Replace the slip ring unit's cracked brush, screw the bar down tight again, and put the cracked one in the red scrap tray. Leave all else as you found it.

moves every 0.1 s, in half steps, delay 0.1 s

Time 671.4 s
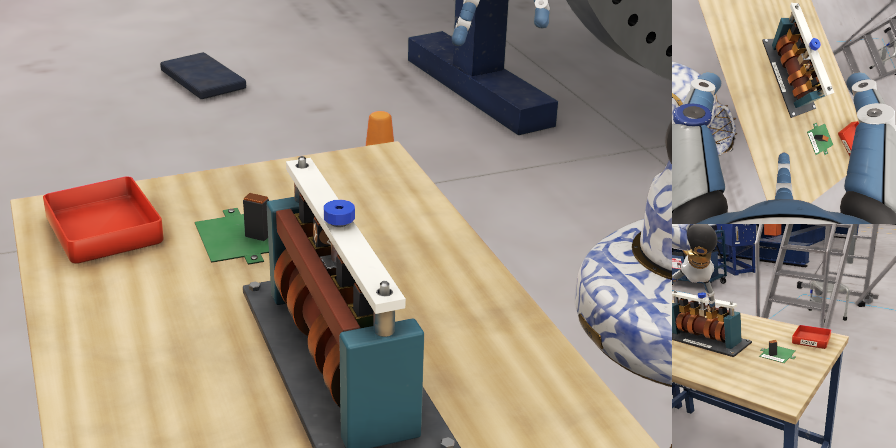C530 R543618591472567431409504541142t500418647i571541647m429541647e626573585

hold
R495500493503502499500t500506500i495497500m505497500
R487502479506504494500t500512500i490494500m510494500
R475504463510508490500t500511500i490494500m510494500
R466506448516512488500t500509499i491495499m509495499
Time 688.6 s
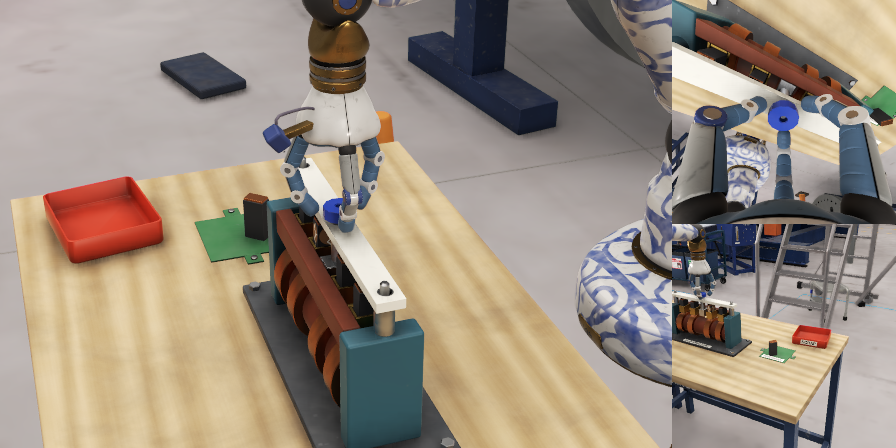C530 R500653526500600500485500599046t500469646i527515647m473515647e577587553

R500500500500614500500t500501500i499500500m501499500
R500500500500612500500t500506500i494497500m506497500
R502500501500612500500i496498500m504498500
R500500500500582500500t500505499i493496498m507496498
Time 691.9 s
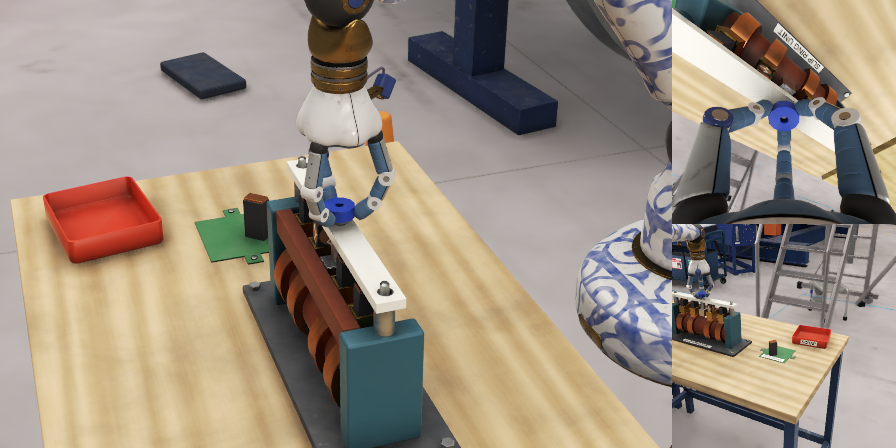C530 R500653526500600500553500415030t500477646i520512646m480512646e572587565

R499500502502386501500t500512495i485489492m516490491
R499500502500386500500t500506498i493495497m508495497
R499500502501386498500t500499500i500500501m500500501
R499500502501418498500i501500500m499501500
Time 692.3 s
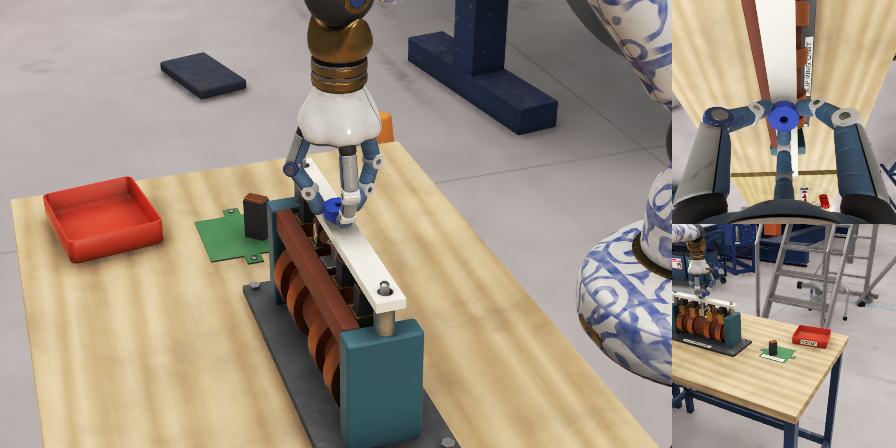C530 R500653526500600500598500482031t500477646i520512646m480512646e570588568

R499500502500464500500t500499500i502500500
Rt500498499i502500499m499501499
Rt500496500i504501500m498502500
Rt500495500i504502500m496503500
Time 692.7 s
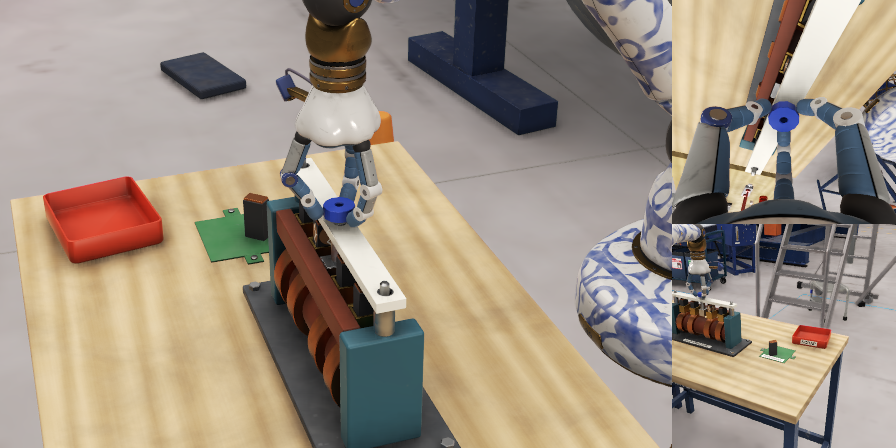C530 R500653526500600500598500519036t500474646i522513646m477513646e569589570

R500500500500502500500i504502501m496503500
R501500498500534500500m497501500
R501500498500578500500
R503498499499606502500t500499501
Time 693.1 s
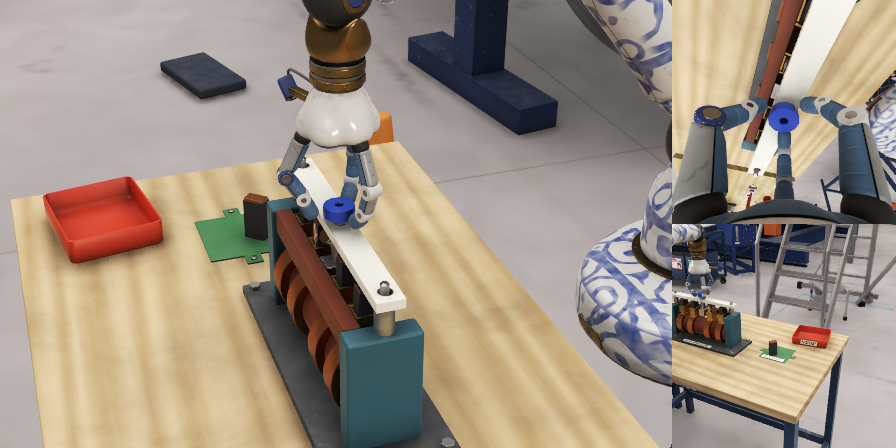C530 R500653527500600500600500510045t500470646i526515647m473516646e569588569

R502498501499612502500
R500500500500614500500
R498500499498616499500
R500500500497614501500
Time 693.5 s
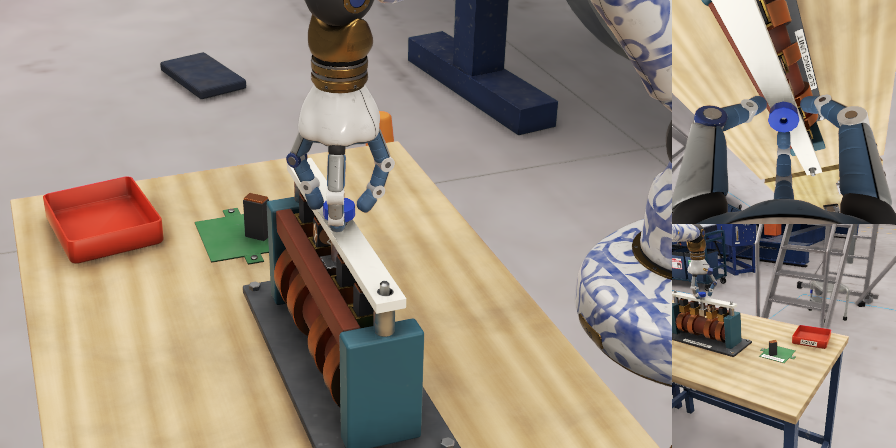C530 R500653526500600500577500436046t500469647i526515647m473515646e571587566

R502498501499614502500
R500498500500614500500
R500500500500614500500
R500500500500614500500
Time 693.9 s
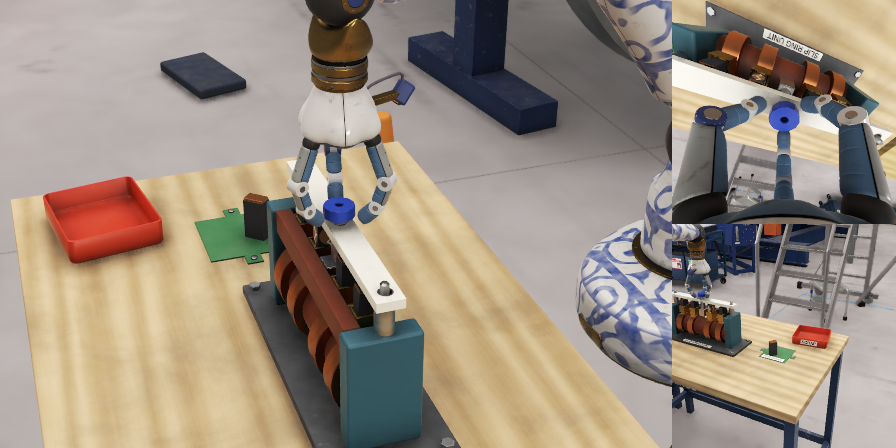C530 R500653526500600500503500400046t500469647i526515647m473515646e573587563

R500498500499614502500
R500500500497614501500
R500500500498614499500
R500500500498614499500
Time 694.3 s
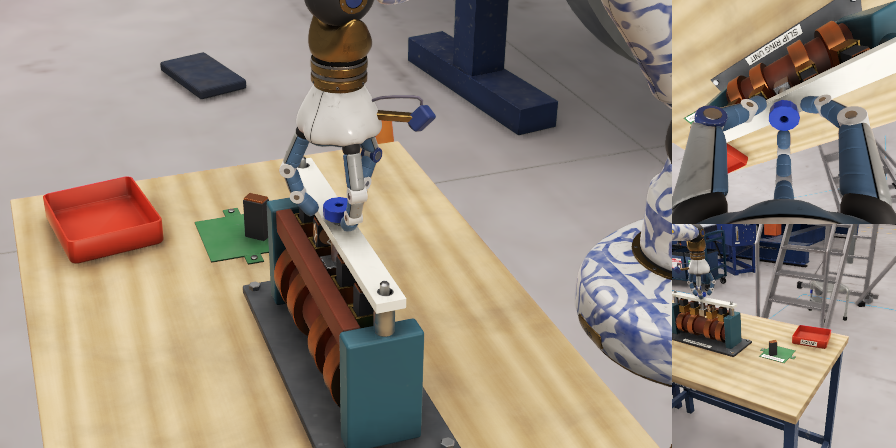C530 R500653526500600500421500438046t500469647i526515647m473515646e574587560

R500500500500614500500
R502498501499614502500
R500500500499614502500
R500500500500616500500
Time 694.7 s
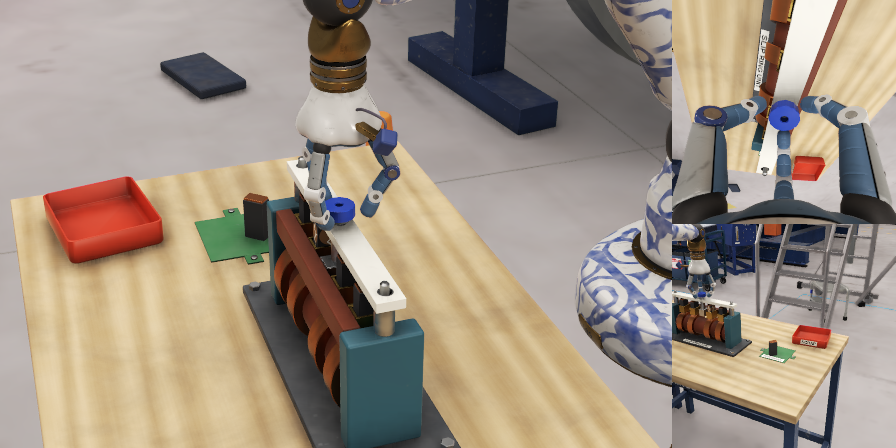C530 R500653526500600500400500506046t500469647i526515647m473515646e575587557

R500500500500616500500
R500498500499614502500
R500498500499612502500
R500500500498614499500
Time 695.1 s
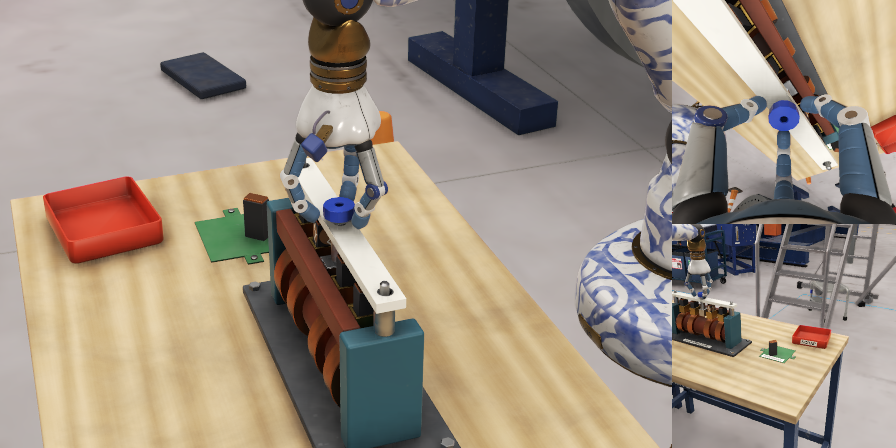C530 R500653526500600500438500579046t500469647i526515647m473515646e576587554

R500500500498616499500
R502500501499614502500
R502498501499614502500t500502500i499499500
R500498500500614500500t500507500i495497500m505497500
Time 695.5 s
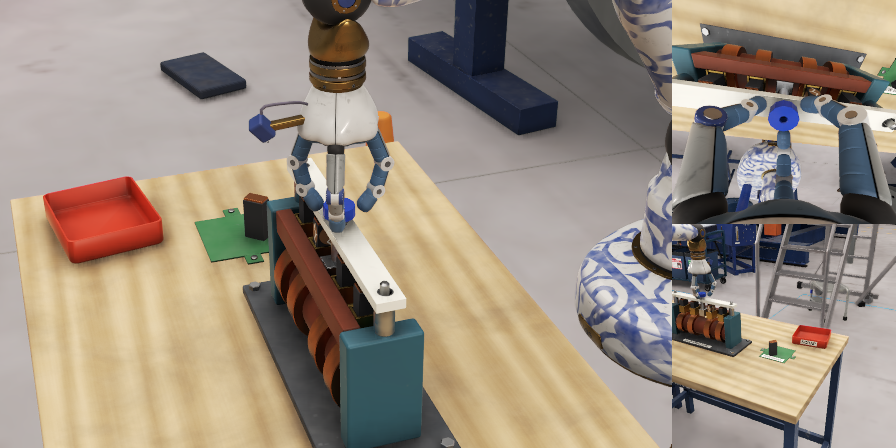C530 R500653526500600500516500599046t500469647i526515647m473515646e577587551

R500500500500612500500t500506500m509495500
R500500500500582500500t500506500i495498500
R500500500500538500500t500505500i495497500m504498500
Rt500504498i495497498m504498498
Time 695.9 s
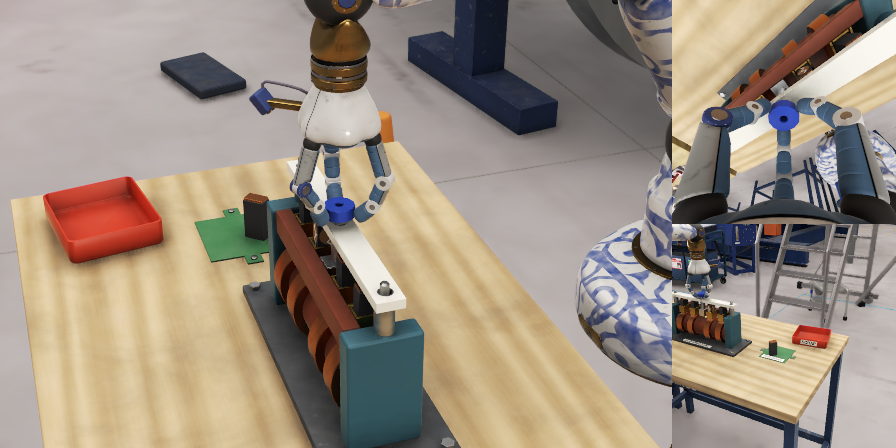C530 R500653526500600500579500561034t500475647i522513647m479512647e578588548

Rt500510495i488493494m512493494
R502500501500498500500t500512494i486492492m515491492
R502500501500466500500
R500498500500422500500t500511496i487493494
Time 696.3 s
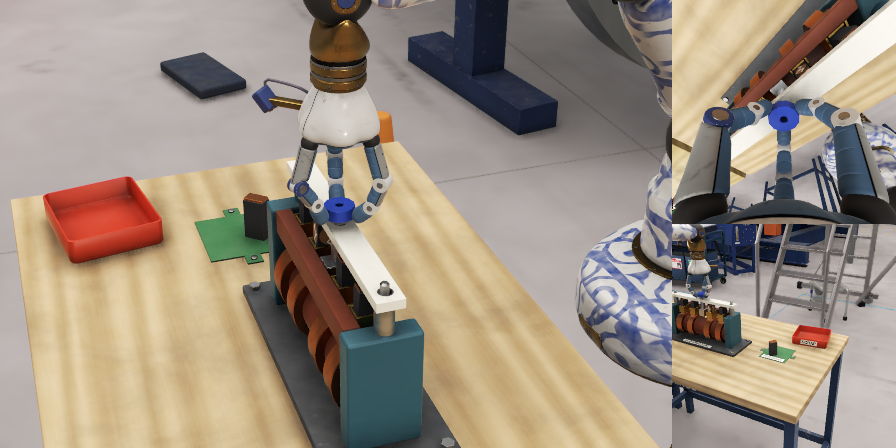C530 R500653526500600500581500558031t500477646i520511646m480512646e578588548

R500498500500394500500i486493494
R500498500500386500500t500513495i484491493m516491492
R499498502502384501500t500514494i482490491m518490491
R499498502502384501500t500515493i481489490m520489490
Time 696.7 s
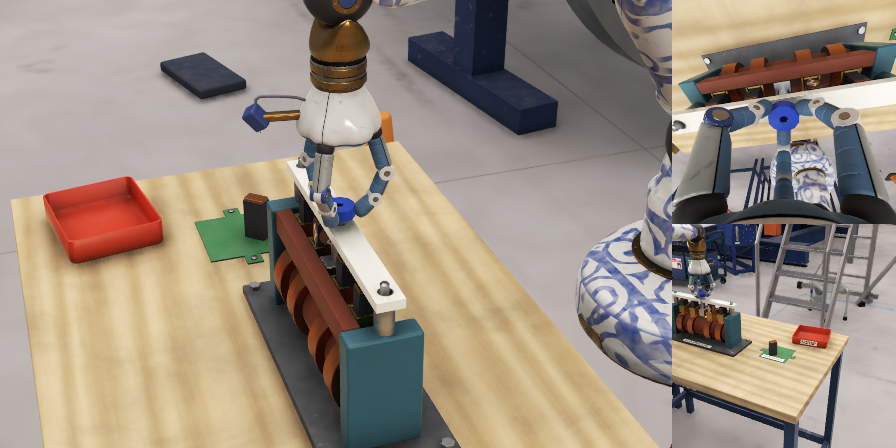C530 R500653526500600500527500596031t500477646i520512646m480511646e578587551

R502498501501386498500
R502498501501386498500
R499498502500386500500
R499498502500386500500
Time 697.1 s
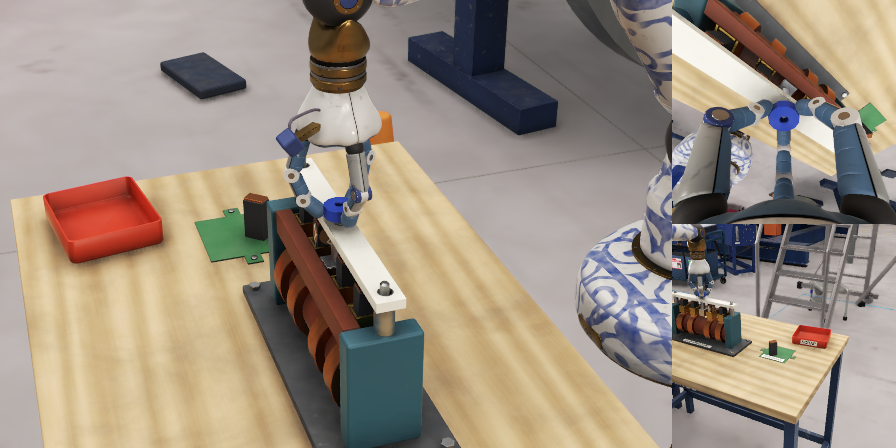C530 R500653526500600500447500585030t500477646i520511646m480511646e576587554

R499498502501386498500
R500498500503386499500
R502498501502386501500
R502498501500386500500
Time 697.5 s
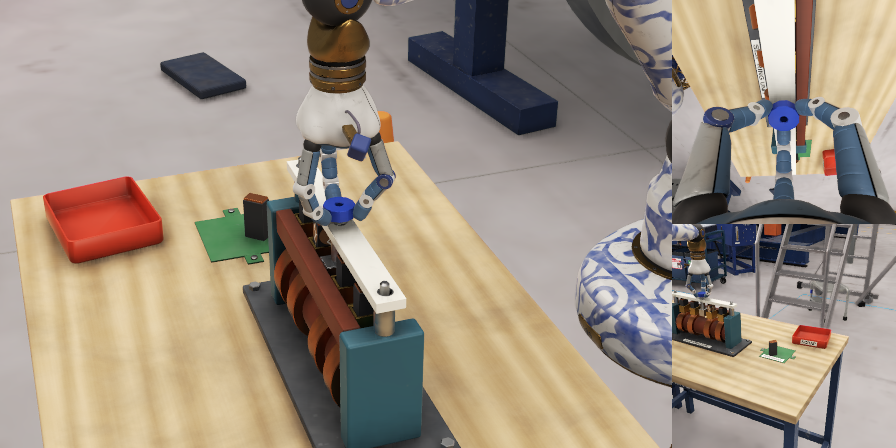C530 R500653526500600500401500517030t500477646i520511646m480511646e575587557

R499498502501386498500
R499498502501384498500
R501498503500384500500
R501498503500384500500
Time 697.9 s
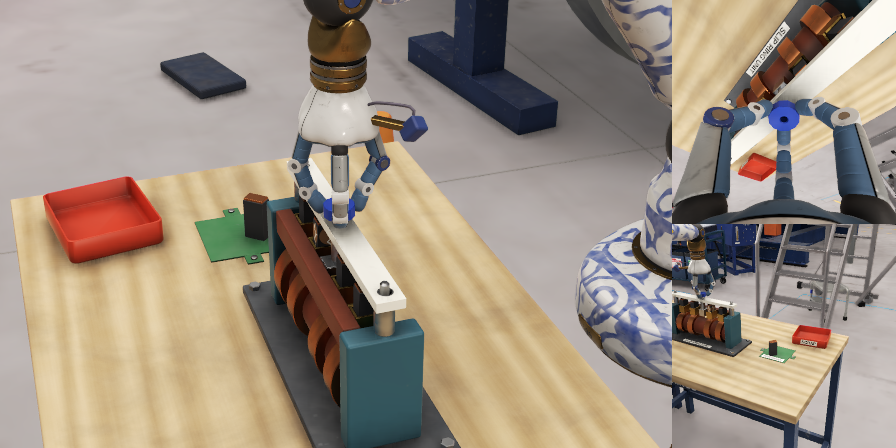C530 R500653526500600500421500439030t500477646i520511646m480511646e574587560

R500498500503386499500
R500498500503386499500
R499498502500386500500
R501498503500386500500
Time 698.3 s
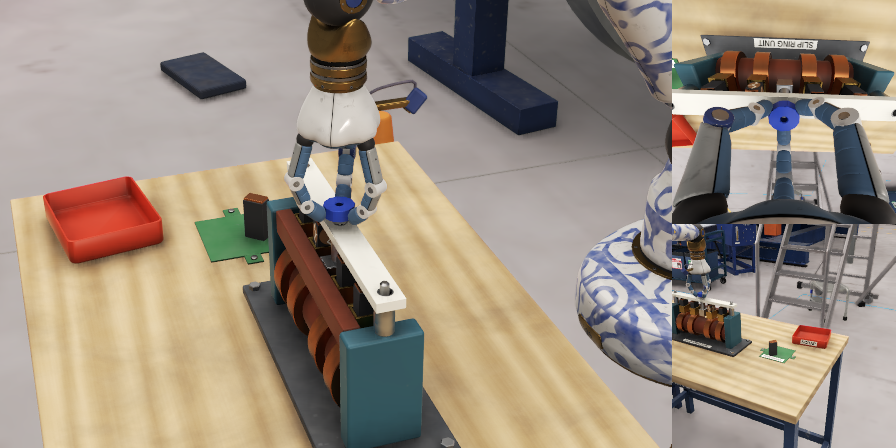C530 R500653526500600500493500400030t500477646i520511646m480511646e573587563

R501500503502386501500
R499500502503386499500
R499498502503384499500
R499500502501386498500t500513495i482490491m518490490
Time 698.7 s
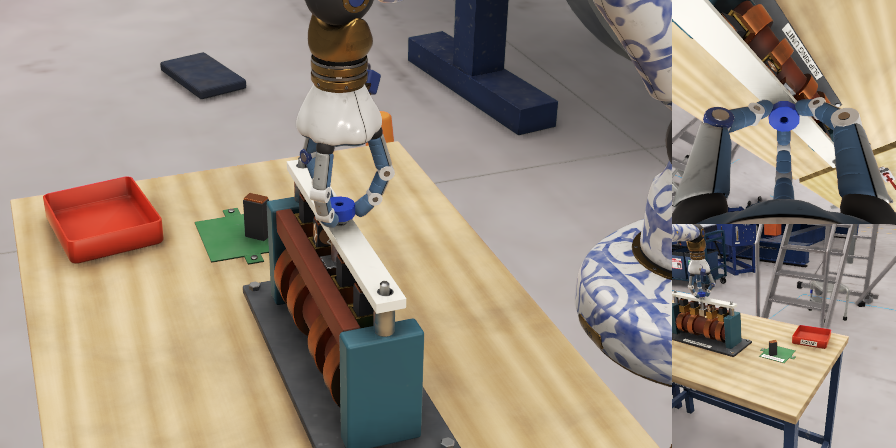C530 R500652526500600500569500428030t500477646i520512646m480511646e571587566

R501500503500386500500t500506498i492495497m509495497
R499500502500386500500t500499500i501500500m500500501
R500500500500418500500i501500500m500501500
R500500500500464500500t500499500i502501500m499501500
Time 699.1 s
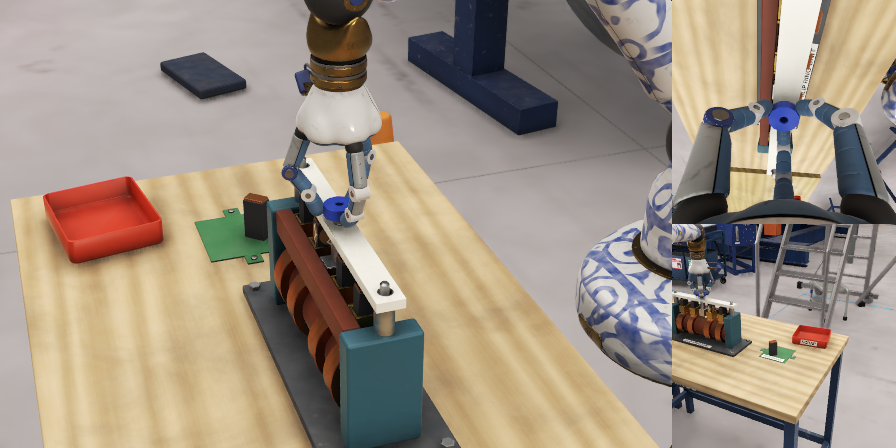C530 R500652526500600500600500502032t500476646i520512646m478512647e569588569

R500500500500492500500t500498500i502501500m499501499
Rt500496500i503501500m498502500
Rt500495500i505502500m496503499
hold
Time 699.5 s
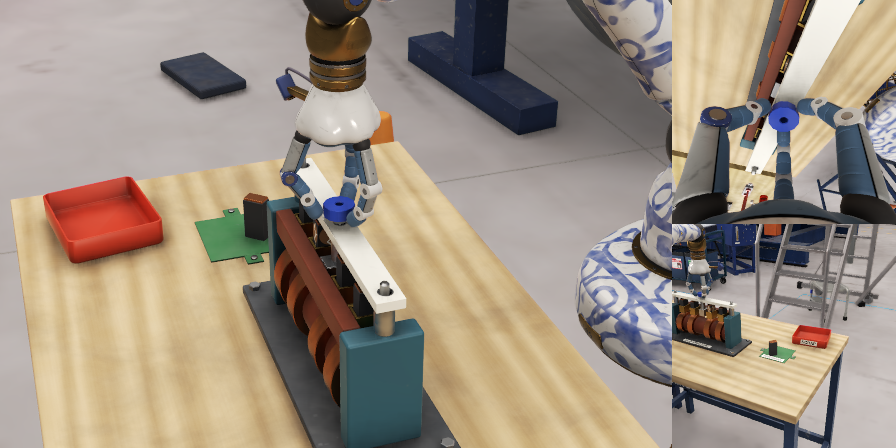C530 R500652526500600500598500519037t500473646i523514646m476513647e569588570

R502500501500504500500m498501500
R500500500500538500500t500499500
R500500500500580500500
R500498500500606500500
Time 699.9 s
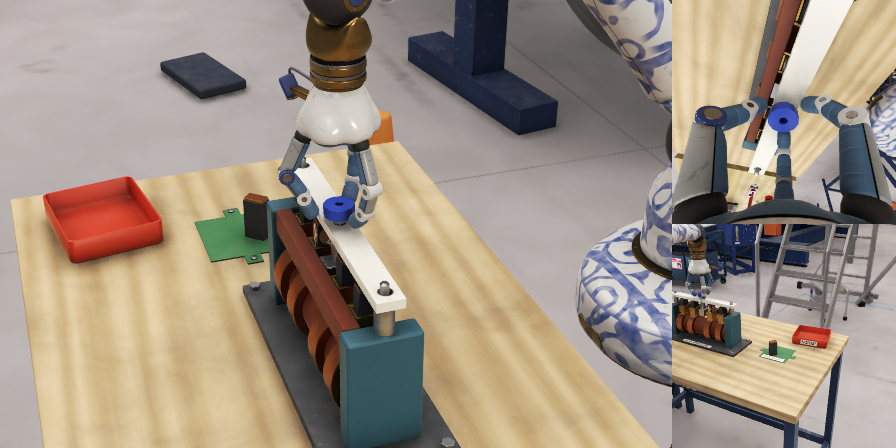C530 R500652527500600500600500508045t500470646i527515646m473515646e569588569

R502498501499614502500
R500500500499614502500
R500500500500614500500
R500498500500614500500
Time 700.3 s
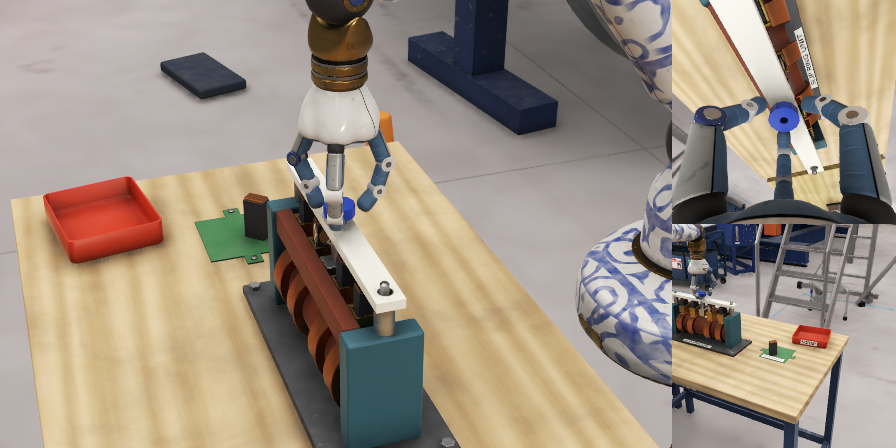C530 R500652526500600500575500434045t500469646i527515646m473515647e571587566

R500498500500616500500
R500500500497614501500
R500500500497614501500
R502500501500614500500
